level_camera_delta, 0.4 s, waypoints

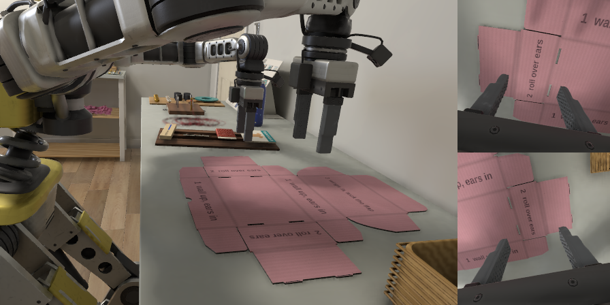R 142 131 527, 0 100 0, 26 0 -96, 70. L 56 211 857, 0 100 0, 20 0 -98, 70. Base. Camera 1098, 2 30 95, 100 -8 0

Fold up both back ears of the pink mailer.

R574592493501500501449 L569548564500502500430 B500500500
